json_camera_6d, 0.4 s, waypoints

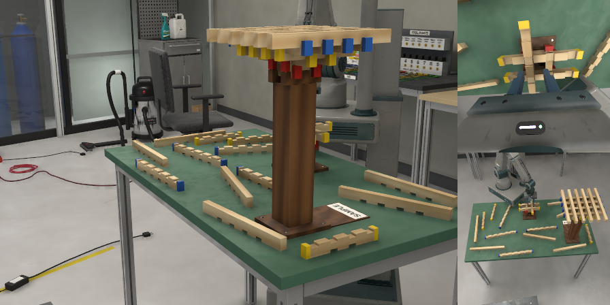R 227 -111 1719, 1 97 25, -49 -21 84, 40. Base. Camera 1293, -1 -97 -26
{"arm": {"position": [0.227, -0.111, 1.719], "rotation": [-0.870, 0.133, -0.475, -0.493, -0.213, 0.843], "gripper": 0.040}, "base": [0.000, 0.000, 0.000]}

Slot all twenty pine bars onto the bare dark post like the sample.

{"arm": {"position": [0.173, -0.137, 1.791], "rotation": [-0.870, 0.136, -0.474, -0.493, -0.213, 0.843], "gripper": 0.040}, "base": [0.000, 0.000, 0.000]}
